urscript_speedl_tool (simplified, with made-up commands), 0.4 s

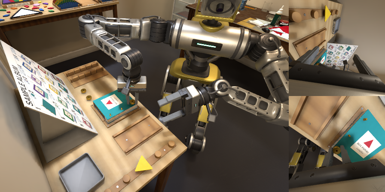R -33 526 504, 0 100 0, -100 0 -3, 23. L 84 443 376, -91 29 -29, -24 -95 -19, 110. Base. Camera 582, 3 70 71, 100 -4 0

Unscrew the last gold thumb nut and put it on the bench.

right: speedl(in_tool([0.000, 0.001, -0.023, 0.00, 0.00, -0.85]), a=5)
right: rq_move(254)
left: speedl(in_tool([0.000, 0.000, 0.000, 0.00, 0.00, 0.00]), a=5)
left: rq_move(0)
set_base([0.000, 0.000, 0.000])
